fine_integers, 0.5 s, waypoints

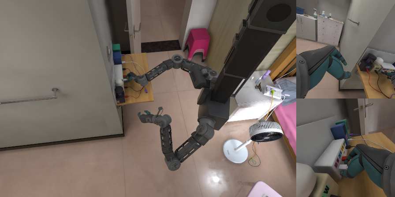R 767 -136 848, 71 22 -67, 28 -96 -2, 14, tips 16 26 125, 15 67 126, 6 43 70, -10 40 66. L 511 224 1009, 41 -65 -64, -84 -54 1, 14, tips 16 -26 125, 15 -68 125, 6 -44 74, -10 -40 66. Base. Camera 329 854 2357, 11 -49 -87, -97 -25 1
76727,-13566,84802,-27306,-3729,-12133,1405,1565,2615,12471,1546,6739,12607,610,4301,7047,-993,4032,6551,51100,22440,100880,22159,-12020,10289,1436,1551,-2624,12452,1540,-6757,12494,648,-4363,7408,-1002,-4030,6588,0,0,0

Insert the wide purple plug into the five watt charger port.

74321,-14221,87694,-26942,-4591,-11973,1419,1549,2629,12471,1538,6715,12601,633,4334,7428,-1023,4038,6526,51099,22439,100880,22159,-12021,10288,1426,1554,-2646,12452,1525,-6736,12488,644,-4373,7430,-1002,-4028,6569,10,-22,1
